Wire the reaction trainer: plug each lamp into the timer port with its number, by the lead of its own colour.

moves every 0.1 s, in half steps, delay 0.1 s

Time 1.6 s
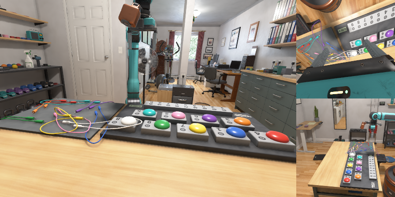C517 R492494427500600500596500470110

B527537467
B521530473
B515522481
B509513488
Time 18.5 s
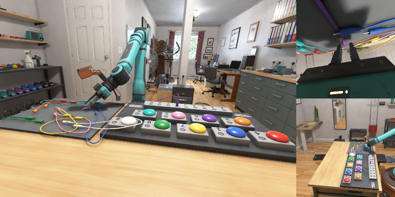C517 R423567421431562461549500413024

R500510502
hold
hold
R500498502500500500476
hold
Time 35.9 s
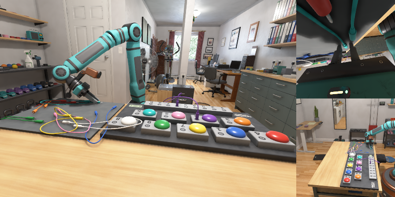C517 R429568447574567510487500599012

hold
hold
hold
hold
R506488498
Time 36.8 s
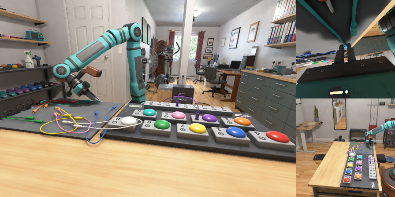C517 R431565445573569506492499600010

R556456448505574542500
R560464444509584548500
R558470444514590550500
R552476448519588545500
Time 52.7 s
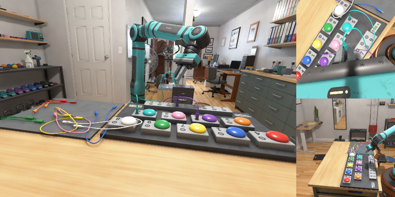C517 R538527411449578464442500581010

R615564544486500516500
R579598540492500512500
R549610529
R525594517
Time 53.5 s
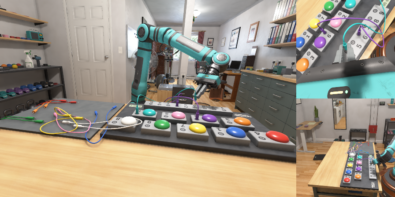C517 R560549418442570459442500581010

hold
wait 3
R496496502
hold
hold
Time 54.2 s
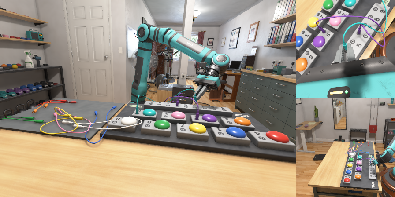C517 R560549418442570459442500581010

hold
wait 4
R482500505496500502500
R464504503496500506500
R444508504494500508500
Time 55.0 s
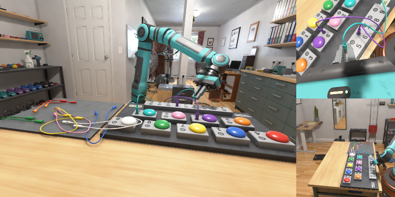C517 R557550418441569458442500581010

R440510502494500508500
R454512503
R472514505
R488516504
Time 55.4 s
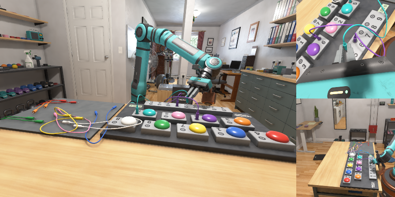C517 R549552419439566456442500581010

R496514504
R500510504
R502506504
R504504506
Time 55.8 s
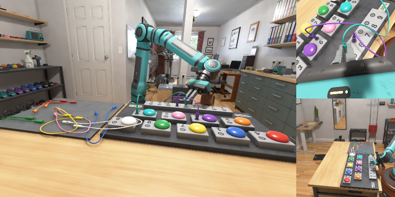C517 R549555419438565456442500581010

R504502506
R506502508
R506502508
R506502506
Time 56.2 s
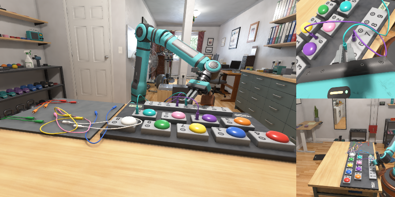C517 R550555419438565456442500582010

hold
hold
hold
R500506504
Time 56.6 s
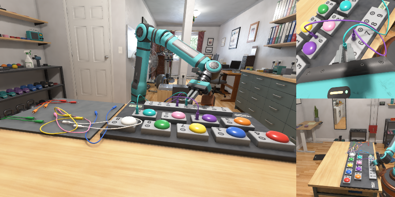C517 R550555420438565456442500582010

R500514504
R500520502
R498520502
R498524502
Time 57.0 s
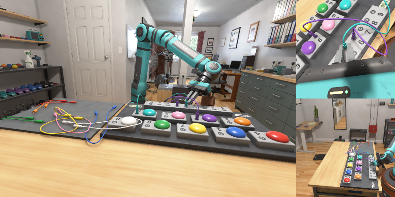C517 R550557420438565456442500581010

R498522502
hold
hold
hold
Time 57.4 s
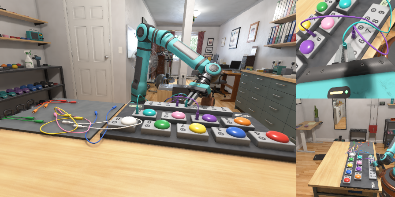C517 R550558420438564455442500581010

hold
R498504502
R498496504
R498494504
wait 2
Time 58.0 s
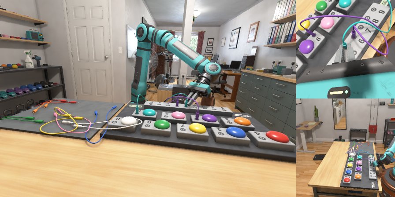C517 R550558420439566456442500581010

R498496504500500502514
R500496504
R506488508
R516476514
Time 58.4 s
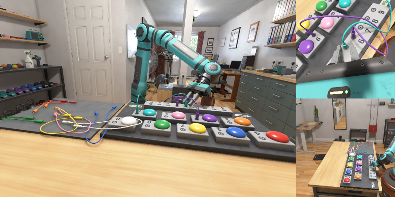C517 R551558420438565456442500581024

R525446519
R523414521500500498500
R501380518502502494500
R466366515506504490500
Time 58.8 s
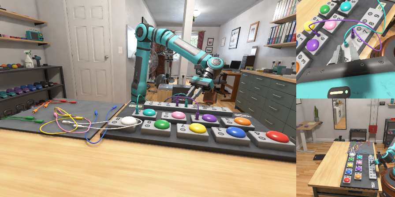C517 R554546423439566456442500581024

R414390517510506486500
R371428520513508480500
R341470525517512473500
R333492525519512469500
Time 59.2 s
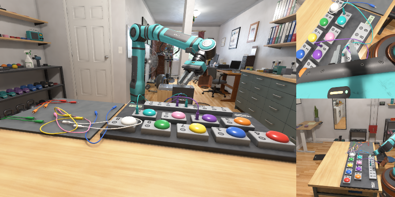C517 R536532426445575464445500584024

R339504525519514469500
R347506525519514467500
R359506522517514467500
R367506522517512467500
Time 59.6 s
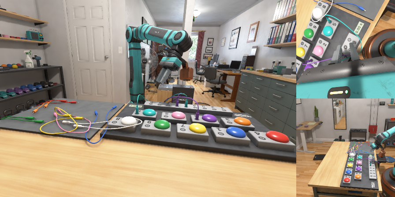C517 R510533429459588477452500588024

R375506520515512470500
R380504518515512470500
R386504518515512470500
R388504517515512470500
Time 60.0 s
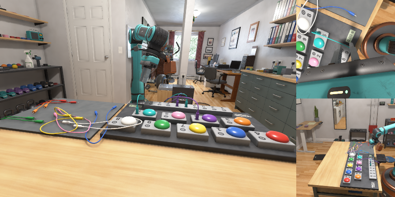C517 R489534432475596488458500591024

R388504517513512470500
R388506515513512470500
R388506515513512468500
R388506515513514468500
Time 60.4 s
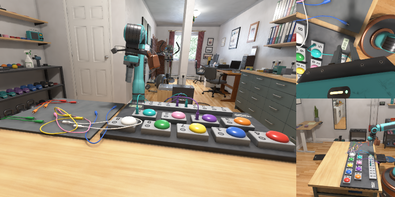C517 R470535435493600497464501593024

R386504516513514468500
R384504518511514466500
R380506518511512466500
R374508518511512464500
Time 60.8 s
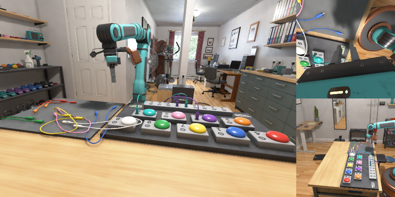C517 R451536438514599503472501596024

R367508520511514464500
R359508520511514462500
R351508521511514460500
R343508523511514458500
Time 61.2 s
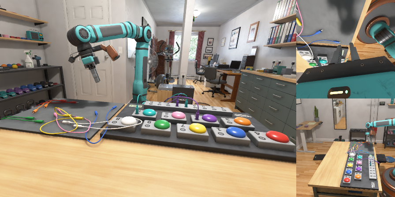C517 R428537441537593506480502598024

R337510523511514460500
R335510523509514462500
R337520523507512466500
R339534523505510468500
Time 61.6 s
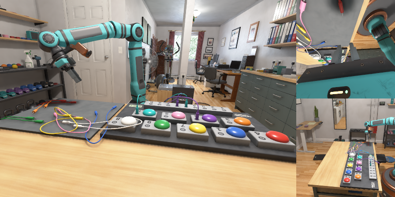C517 R400539445558581506488501599024

R363554520505508474500
R394572515505506480500
R434572510504504488500
R466560505
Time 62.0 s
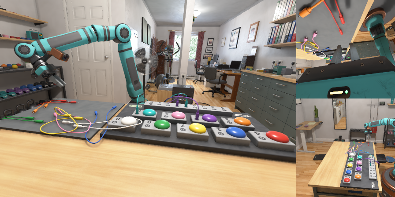C517 R380549447569572505493501600024

R486538502
hold
hold
hold
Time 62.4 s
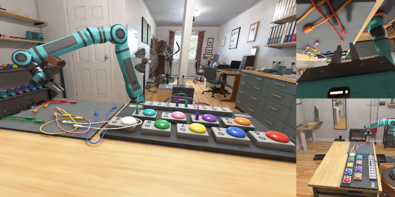C517 R378555448569572505493500600024

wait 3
R504498500
R506498500
hold
R504498500
hold
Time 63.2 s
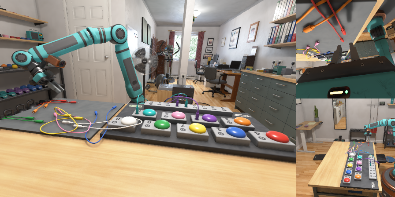C517 R378555447569572505493500600024

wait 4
R504510502500498502500
R506526502500498506500
R508550502500494510500
R508564504498494514500
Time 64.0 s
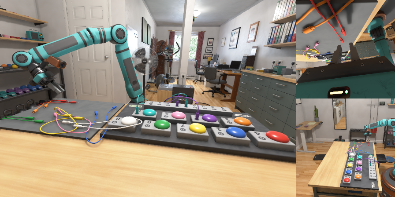C517 R379558447568573505492500600024

R506560502
R504546502
R502524502
hold
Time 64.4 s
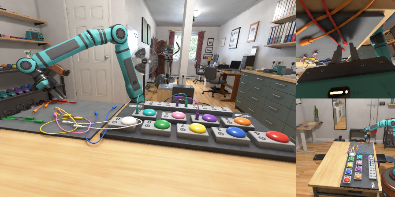C517 R379567448564577507490500599024

hold
hold
R502498500500498500475
hold
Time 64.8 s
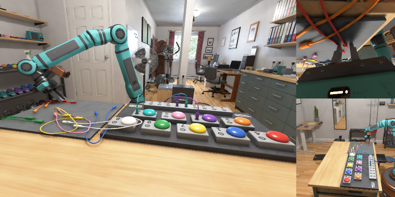C517 R379568448564577506490500599024

hold
hold
hold
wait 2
R506486500500500502500
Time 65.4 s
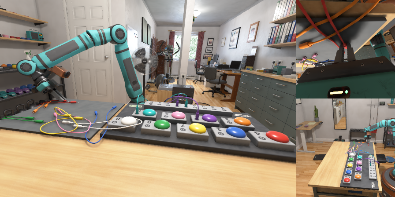C517 R379568448564577507489500599010

R512468498
R522438495500500506500
R534410493498498510500
R560388488498496514500
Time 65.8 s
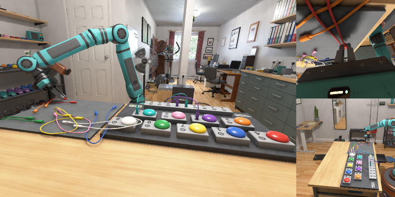C517 R382560447562578507488500599010

R585378479497494518500
R617394470497492524500
R639418466495490528500
R655448461495488530500
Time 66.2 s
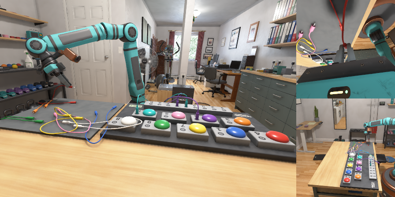C517 R399542442550586509484499599010

R663466459493488532500
R665478459491488532500
R663480459489488534500
R659482461489488534500
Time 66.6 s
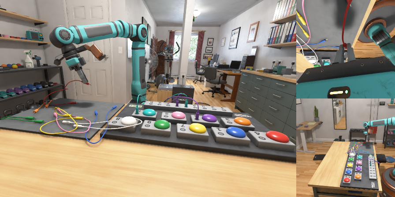C517 R426538435532594508477499597010

R653482461489488536500
R647484463487486534500
R641484464487486534500
R637484466487486532500
